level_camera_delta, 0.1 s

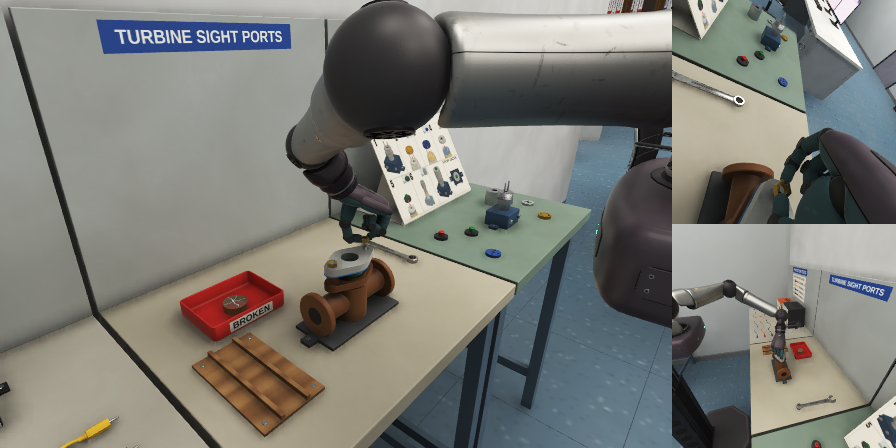R 52 357 723, 0 100 0, 90 0 43, 5, tips 18 32 107, 20 60 109, 7 45 63, -10 42 56, -22 41 51. Base. Camera 505, -1 40 92, 100 1 0

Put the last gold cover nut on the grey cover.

R500506500500500500495t500509495i501489494m500500500r500499501l501500500 B500500500
